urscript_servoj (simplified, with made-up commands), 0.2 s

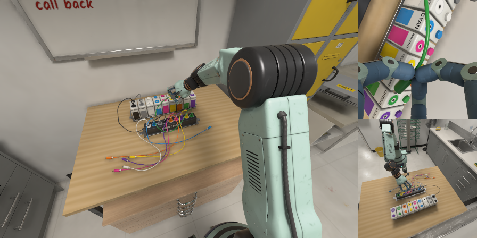R joints 8 26 89 55 34 -54, 671 12 204, 60 36 -72, 78 -3 63, 2, tips 0 -12 133, 6 3 131, -5 5 132. Torso joints 291. Base. Camera 49 184 647, 68 -23 -70, -32 -95 0
servoj([0.1483, 0.4487, 1.5565, 0.9544, 0.5920, -0.9506])
rq_move(252)
set_thumb([0.000, -0.012, 0.133])
set_index([0.006, 0.003, 0.131])
set_middle([-0.005, 0.005, 0.132])
set_torso([0.291])
set_base([0.000, 0.000, 0.0000])

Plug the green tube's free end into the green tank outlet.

servoj([0.1963, 0.5140, 1.4718, 1.0795, 0.5796, -0.7961])
rq_move(255)
set_thumb([0.000, -0.006, 0.129])
set_index([0.000, 0.000, 0.128])
set_middle([0.000, 0.000, 0.127])
set_base([0.000, 0.000, 0.0002])
